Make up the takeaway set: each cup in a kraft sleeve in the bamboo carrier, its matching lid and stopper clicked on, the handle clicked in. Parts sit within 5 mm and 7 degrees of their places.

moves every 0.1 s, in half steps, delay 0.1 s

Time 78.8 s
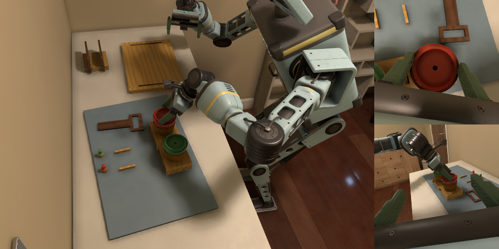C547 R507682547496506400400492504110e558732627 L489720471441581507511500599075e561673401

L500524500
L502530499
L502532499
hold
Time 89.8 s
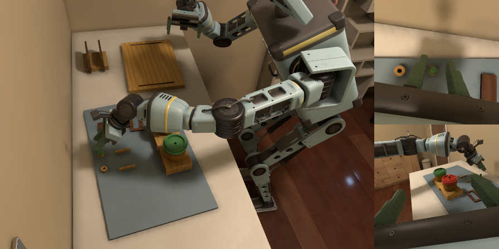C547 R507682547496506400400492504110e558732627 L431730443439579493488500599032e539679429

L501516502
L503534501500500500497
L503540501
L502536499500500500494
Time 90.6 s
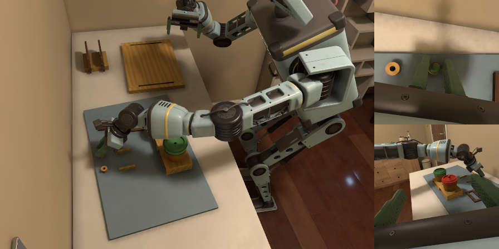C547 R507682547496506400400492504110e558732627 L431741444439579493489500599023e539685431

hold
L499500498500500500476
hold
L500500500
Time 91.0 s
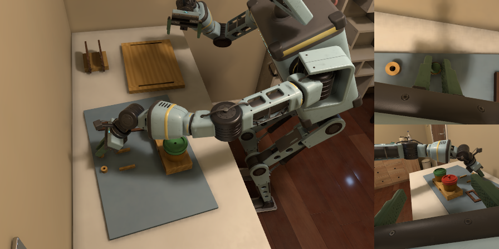C547 R507682547496506400400492504110e558732627 L431740443439579493489500599011e539685431

hold
hold
hold
L503486501
L507468500
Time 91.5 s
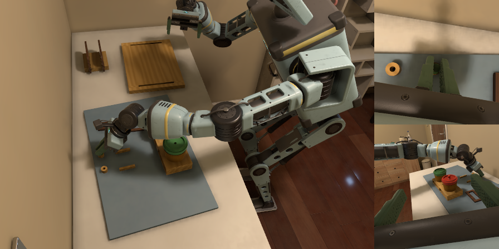C547 R507682547496506400400492504110e558732627 L431740443439579493489500599011e539685431

L525454498500498500500
L546450497
L562446497500498500500
L572440495500496500500
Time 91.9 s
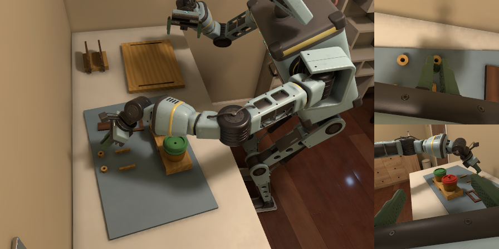C547 R507682547496506400400492504110e558732627 L440729443439578492487500599011e545679418

L578438496e547460432
L581438497501496497500
L585442496501496497500
L587450495
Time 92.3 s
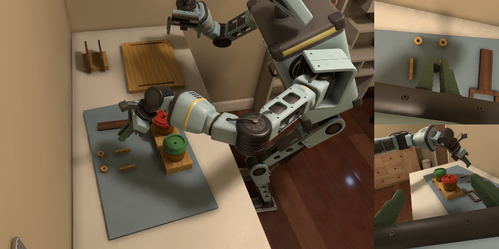C547 R507682547496506400400492504110e558732627 L458716442439579490484500599011e556671405

L593462494500496500500
L596474494
L598486495500496500500e562492456
L600500494501496497500e563492461
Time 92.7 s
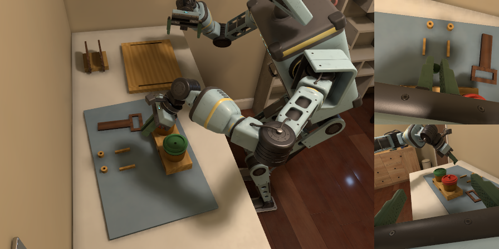C547 R507682547496506400400492504110e558732627 L479710441439578488481500598011e570669394

L589510496501496497500
L578516496
L554516497499498498500
L534512498500498500500
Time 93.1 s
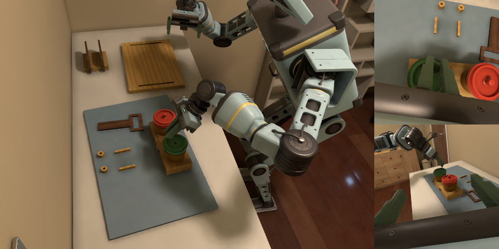C547 R507682547496506400400492504110e558732627 L496712440440579487479500598011e580670389

L516506499
hold
hold
hold
L500510500
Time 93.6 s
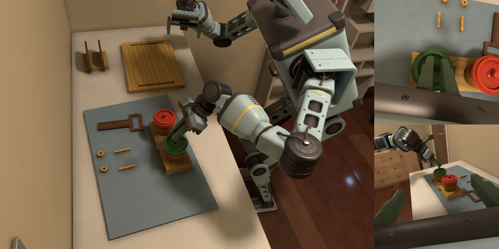C547 R507682547496506400400492504110e558732627 L499713440440579487479500598011e582670388

L502520499
L502524499
L500522500
L500522500
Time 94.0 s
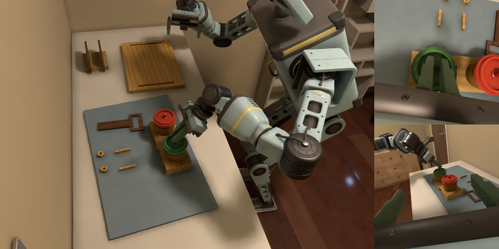C547 R507682547496506400400492504110e558732627 L499716440440579487479500598011e582671388

L500520500
L500518500
L500520500
L500522500
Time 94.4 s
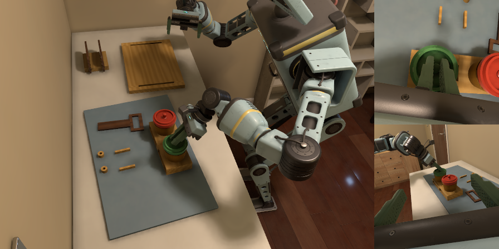C547 R508682547496506400400492504110e558732627 L499720440439578487479500598011e582673388

hold
hold
L502526499
L502530499
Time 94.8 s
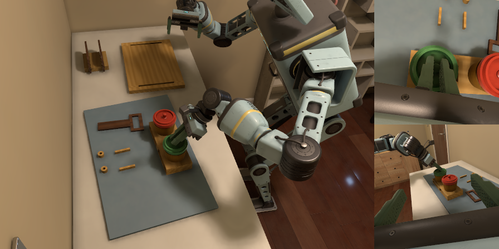C547 R508682547496506400400492504110e558732627 L499720440438577487479500598011e582673388

L502530499
hold
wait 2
L500516500
L501504502500500493513e494490501
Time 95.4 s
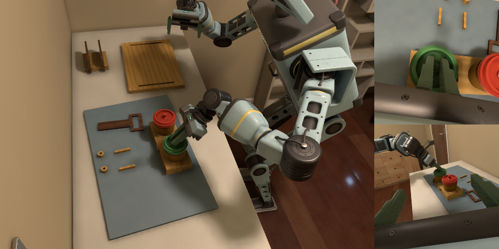C547 R508682547496506400400492504110e558732627 L499720440438577487479500598011e582673388

L501502502
L500500500
hold
hold
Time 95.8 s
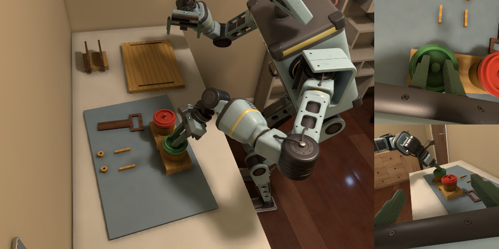C547 R507682547496506400400492504110e558732627 L499720440440579487479500598024e582672388

hold
L497480502
L491466508500500500510
L468476532502500496500
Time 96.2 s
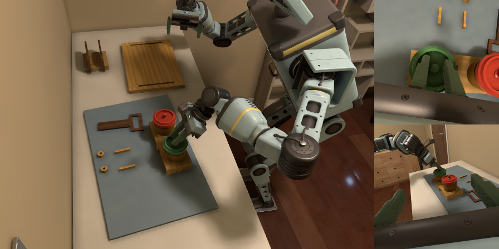C547 R507682547496506400400492504110e558732627 L498716441440579487479500598030e581671389

L442492555502500492514
L427500567501502490500
L423502572501502490510e408492565
L425508573504500491500e412494574
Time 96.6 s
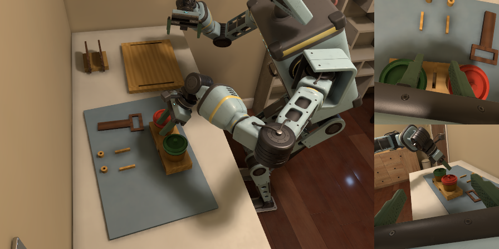C547 R507682547496506400400492504110e558732627 L483715454446583488480500598054e561670400

L427514572504500491504e424500574
L428524569503502489500
L427536567501502490500
L430544565502500492500
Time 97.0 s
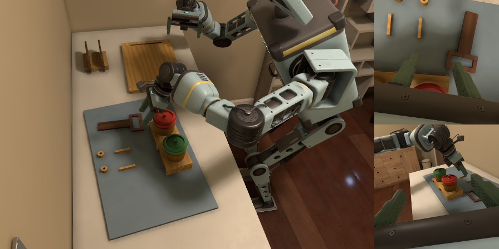C547 R507682547496506400400492504110e558732627 L466720470453588490480500598058e545671418

L435552562504500491500
L442554555502502492500
L450550545501502494500
L464538532501500494500
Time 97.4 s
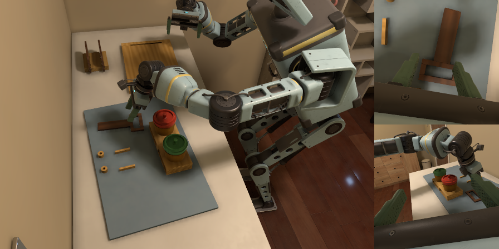C547 R507682547496506400400492504110e558732627 L453731482459591492481500598058e536677437

L478526521
L489512509
hold
hold
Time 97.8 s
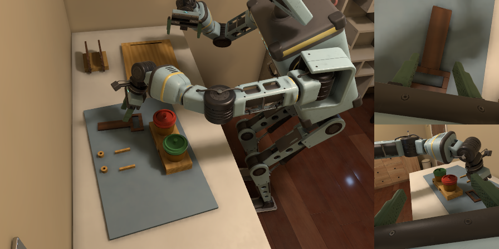C547 R507682547496506400400492504110e558732627 L450735485460591492480500598058e534679443

hold
hold
L500516496
L501532490500500500496
L501538490
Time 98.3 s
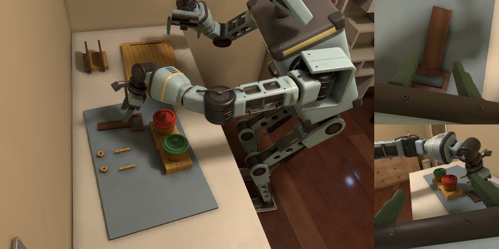C547 R507682547496506400400492504110e558732627 L450737484460591492481500598058e534680442

L500536496500502500493
L500532500
L500524500500500500500
L500514500
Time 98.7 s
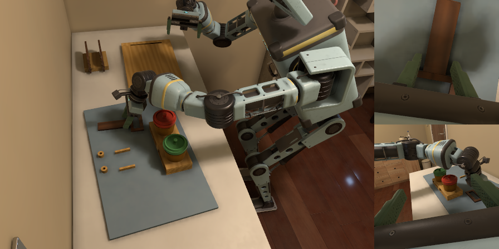C547 R507682547496506400400492504110e558732627 L450745483460591492481500598050e535684443

hold
hold
L500502500500500500460
L500502500500500500460
L500502500500500500460
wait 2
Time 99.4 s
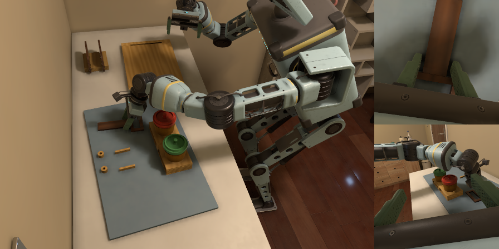C547 R507682547496506400400492504110e558732627 L450746483460591492481500598050e535684443

hold
L500502500499500498460
L500502500500500500490
L500502500500500500490
